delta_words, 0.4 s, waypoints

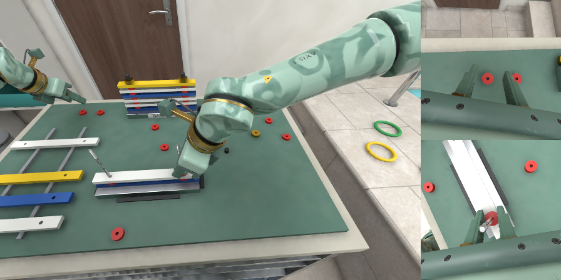R -70 345 240, -46 88 10, 19 -1 98, 23. L -466 354 528, 11 81 57, 98 0 -19, 44. Base. Head -4 46. Camera 425, 0 73 69, 100 0 0

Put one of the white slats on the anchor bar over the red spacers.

R down 4 tipaway 0 close 5 L left 1 tipaway 0 B500500500
